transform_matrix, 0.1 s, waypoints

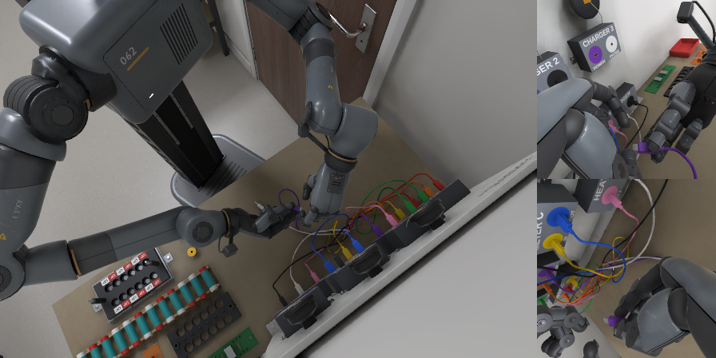R 482 -85 173, 42 91 4, 33 -11 -94, 1, tips 17 38 123, 24 56 125, 6 55 125, -14 42 57. L 508 -68 199, -29 -27 -92, -54 84 -7, 13, tips 17 -26 107, 26 -67 109, 6 -44 74, -13 -40 66. Base. Camera 587 -229 911, -25 23 -94, 82 56 -8
right matrix: 0.844 0.333 0.419 0.482 -0.407 -0.111 0.907 -0.085 0.349 -0.936 0.041 0.173; gripper: 0.001; thumb: 0.017 0.038 0.123; index: 0.024 0.056 0.125; middle: 0.006 0.055 0.125; ring: -0.014 0.042 0.057
left matrix: -0.786 -0.545 -0.292 0.508 -0.478 0.835 -0.271 -0.068 0.391 -0.074 -0.917 0.199; gripper: 0.013; thumb: 0.017 -0.026 0.107; index: 0.026 -0.067 0.109; middle: 0.006 -0.044 0.074; ring: -0.013 -0.040 0.066
base: 0.000 0.000 0.000

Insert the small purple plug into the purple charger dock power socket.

right matrix: 0.844 0.336 0.419 0.484 -0.407 -0.107 0.907 -0.095 0.350 -0.936 0.046 0.174; gripper: 0.000; thumb: 0.023 0.074 0.102; index: 0.023 0.036 0.115; middle: 0.006 0.035 0.113; ring: -0.013 0.041 0.058
left matrix: -0.786 -0.546 -0.290 0.505 -0.479 0.834 -0.273 -0.064 0.391 -0.075 -0.917 0.200; gripper: 0.010; thumb: 0.018 -0.029 0.107; index: 0.026 -0.064 0.108; ring: -0.013 -0.041 0.066
